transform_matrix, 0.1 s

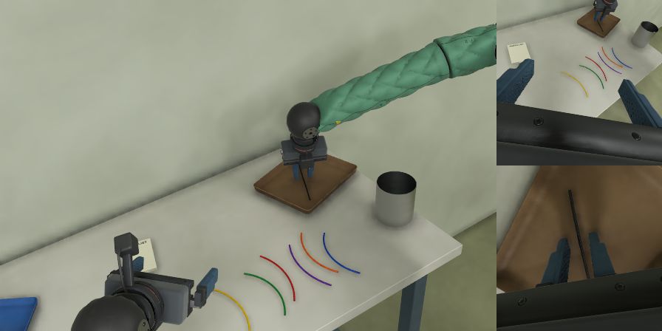R 684 -564 23, 15 -26 -95, -87 -50 0, 26. L 660 67 288, 19 -88 -44, -98 -18 -5, 110. Camera 271 528 884, 38 -72 -58, -91 -41 -9
right matrix: 0.475 -0.867 0.149 0.684 -0.828 -0.498 -0.258 -0.564 0.298 -0.001 -0.954 0.023; gripper: 0.026
left matrix: 0.034 -0.982 0.188 0.660 -0.441 -0.184 -0.879 0.067 0.897 -0.053 -0.439 0.288; gripper: 0.110

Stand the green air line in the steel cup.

right matrix: 0.482 -0.863 0.151 0.684 -0.824 -0.505 -0.256 -0.564 0.298 -0.001 -0.955 0.027
left matrix: 0.033 -0.982 0.188 0.660 -0.440 -0.183 -0.879 0.066 0.898 -0.054 -0.438 0.287
